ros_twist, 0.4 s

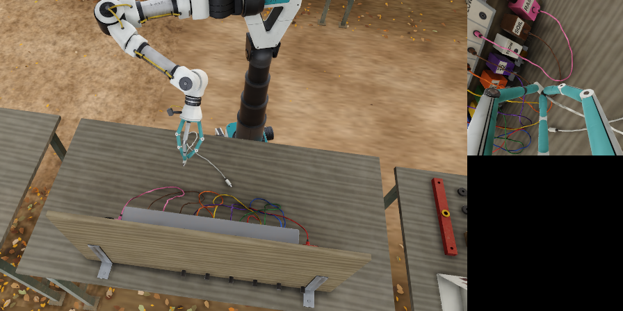R 423 -415 198, 57 -25 -78, -72 31 -62, 11, tips 0 -21 200, 7 -1 197, -8 0 197. Base. Camera 1186 -474 1426, -50 16 -85, 23 97 5

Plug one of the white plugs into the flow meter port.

twist: {linear: {x: 0.097, y: -0.149, z: -0.142}, angular: {x: -0.08, y: -0.15, z: 0.09}}
gripper: {position: 0.016}
thumb: {thumb_x: 0.000, thumb_y: 0.000, thumb_z: 0.000}
index: {index_x: 0.000, index_y: 0.000, index_z: 0.000}
middle: {middle_x: 0.000, middle_y: 0.000, middle_z: 0.000}
cmd_vel: {linear: {x: 0.000, y: 0.000}, angular: {z: 0.000}}
